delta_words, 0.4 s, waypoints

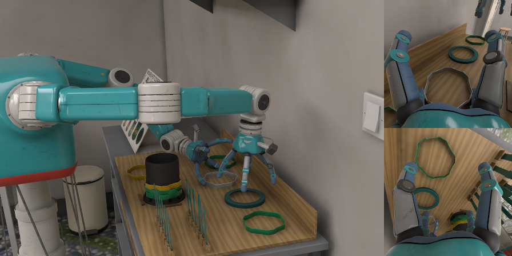R 123 526 1268, -9 100 -1, -98 -9 19, 126, tips 0 -72 123, 72 0 123, 0 72 124, -72 0 123. L 62 591 1567, 72 14 -68, -42 -69 -59, 126, tips 0 80 118, 80 0 118, 0 -85 115, -86 0 115. Base. Camera 1492, -1 29 96, 100 4 0

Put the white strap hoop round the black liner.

R right 32 down 44 near 16 tipaway 1 ccw 14 tipright 3t500501500i501500499m500500500r500500501 L up 6 near 1t500499501i499500500m500505503r505500503 B500500500
